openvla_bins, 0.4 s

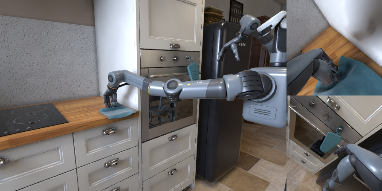R 542 -231 1049, 1 98 19, -60 -15 79, 96, tips 17 -13 122, 29 106 123, 6 107 125, -18 107 121. L -199 71 1063, 5 98 19, 61 12 -78, 1, tips 16 -29 124, 23 -47 124, 6 -47 124, -13 -47 121. Camera 1201, -1 -98 -19

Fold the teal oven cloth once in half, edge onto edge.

128 128 128 128 128 128 255 128 128 128 128 128 128 128 128 128 128 128 128 129 127 126 129 128 128 0 128 127 128 128 128 128 128 129 128 128 128 128
